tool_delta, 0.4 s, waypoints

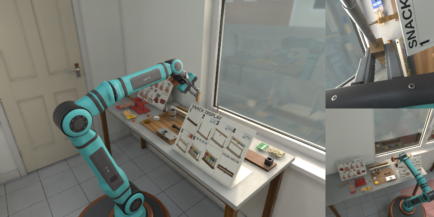R 185 444 1152, 63 74 23, -64 66 -40, 17. Base. Camera 779, -1 42 91, 100 2 0

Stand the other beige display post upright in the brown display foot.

R654419543481546476483 B500500500
